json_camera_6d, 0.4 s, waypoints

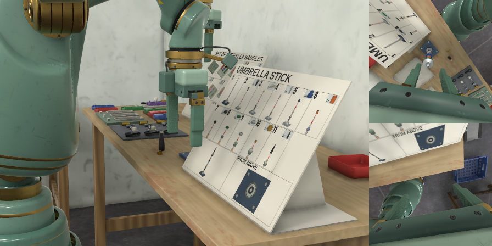R -2 18 893, -2 98 19, 36 19 -91, 110. L 35 -173 1258, -2 98 19, -83 -12 54, 47. Base. Camera 353, 1 -98 -19
{"right": {"position": [-0.002, 0.018, 0.893], "rotation": [0.932, -0.056, 0.357, 0.361, 0.186, -0.914], "gripper": 0.110}, "left": {"position": [0.035, -0.173, 1.258], "rotation": [-0.557, 0.146, -0.817, -0.830, -0.119, 0.545], "gripper": 0.047}, "base": [0.000, 0.000, 0.000]}

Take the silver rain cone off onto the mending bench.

{"right": {"position": [-0.002, 0.018, 0.894], "rotation": [0.932, -0.057, 0.357, 0.361, 0.187, -0.914], "gripper": 0.110}, "left": {"position": [0.041, -0.133, 1.264], "rotation": [-0.557, 0.150, -0.816, -0.830, -0.112, 0.546], "gripper": 0.047}, "base": [0.000, 0.000, 0.000]}
